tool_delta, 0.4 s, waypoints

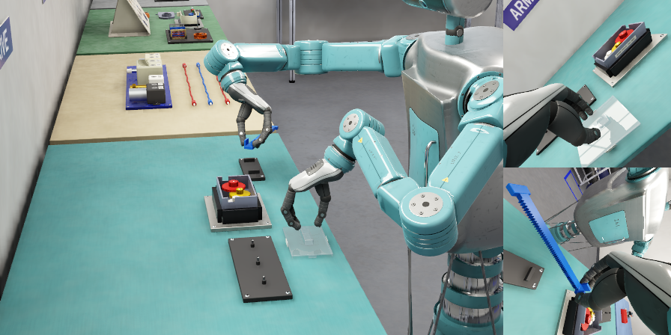R -10 624 1912, -16 89 -43, 94 0 -35, 17, tips 15 31 124, 21 62 126, 4 63 125. L 105 689 1579, 0 100 0, 100 0 10, 28, tips 15 -25 125, 21 -68 125, 4 -69 125. Base. Camera 738, 0 34 94, 100 1 0

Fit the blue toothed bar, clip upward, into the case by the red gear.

R483495510527500553485t502521493i500486495m500494498 L500500500500500500501t500500500i500500500m500500500 B500500500
